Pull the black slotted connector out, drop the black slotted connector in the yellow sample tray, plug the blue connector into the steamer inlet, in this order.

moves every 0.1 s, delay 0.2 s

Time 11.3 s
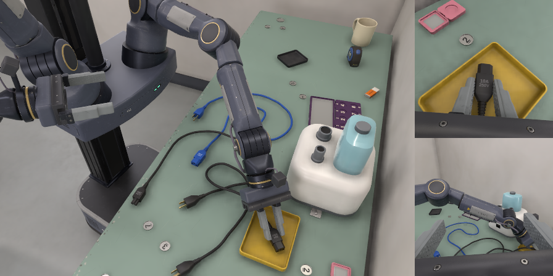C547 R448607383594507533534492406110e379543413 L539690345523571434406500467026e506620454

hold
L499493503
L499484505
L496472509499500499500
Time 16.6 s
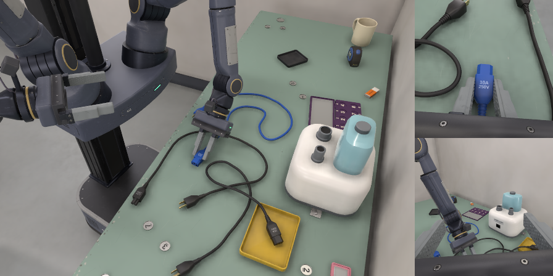C547 R449607383594507533534492406110e379543413 L492692410464571439414500551025e505577472

L503482500499487500500e495485511
L508482499500484500500
L512483498500483500500
L516487498500483500500
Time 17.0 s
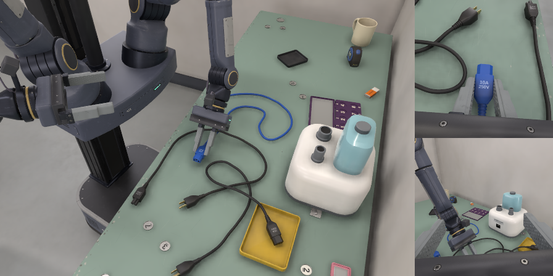C547 R449607383594507533534492406110e379543413 L494686410475570434406500535025e503570477

L519493499500482500500
L520497499500481500500
L520499499500482500500
L519499499500482500500
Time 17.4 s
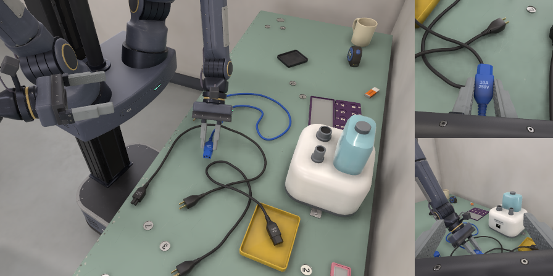C547 R449607383594507533534492406110e379543413 L500681409491570430401500513025e500567478

L519499499500482500500
L519499499500482499500
L519499500500481499500
L519499500500482500500e473501481
